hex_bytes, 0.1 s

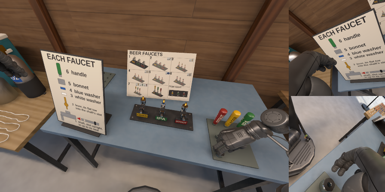R 350 557 209, 1 100 0, -99 0 -11, 38, tips 15 20 125, 24 73 125, 6 74 125, -10 40 66, -21 39 59. L -323 195 221, 0 100 0, 16 0 -99, 96, tips 15 12 123, 21 -106 124, 4 -106 125, -13 -107 122, -28 -104 102. Base. Head -9 45. Camera 619, 0 71 70, 100 0 0

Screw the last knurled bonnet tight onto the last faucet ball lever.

7FB7FC81F800800800992800800800800800800800800800800800800800800800800800800800800800000800800800800800800800800800800800800800800800800800800800800
